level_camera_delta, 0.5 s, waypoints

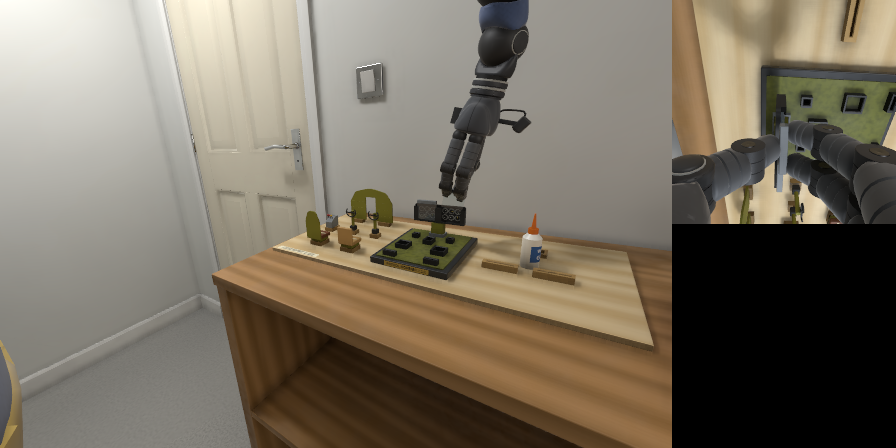R 243 140 631, -21 97 12, -62 -3 -79, 2, tips 0 -13 177, 15 11 179, -15 12 178. Base. Camera 277, -2 30 95, 100 7 0

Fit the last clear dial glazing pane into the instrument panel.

R500499502494498495498t500510496i500492497m500492497 B500500500
